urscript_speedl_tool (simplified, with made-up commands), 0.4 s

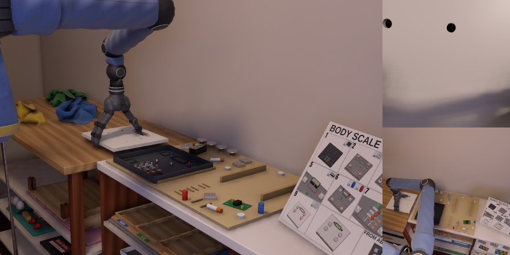R -284 556 1924, 0 100 0, -79 0 -61, 152, tips 0 -102 171, 15 100 172, -15 100 172. Base. Camera 588, 0 26 97, 100 -2 0

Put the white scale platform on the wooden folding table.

speedl(in_tool([-0.001, 0.001, 0.046, 0.00, 0.00, 0.00]), a=5)
rq_move(0)
set_thumb([0.000, -0.044, -0.011])
set_index([0.000, 0.035, -0.012])
set_middle([0.000, 0.035, -0.012])
set_base([0.000, 0.000, 0.000])
